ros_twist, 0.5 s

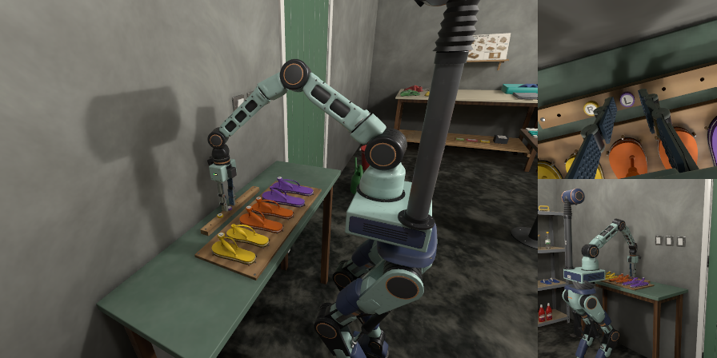R 592 96 38, -1 0 -100, 0 -100 0, 39. Base. Camera -40 858 612, 44 -78 -44, -88 -47 -6

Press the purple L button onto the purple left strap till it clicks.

twist: {linear: {x: 0.000, y: 0.000, z: -0.013}, angular: {x: 0.00, y: 0.00, z: 0.00}}
gripper: {position: 0.000}
cmd_vel: {linear: {x: 0.000, y: 0.000}, angular: {z: 0.000}}
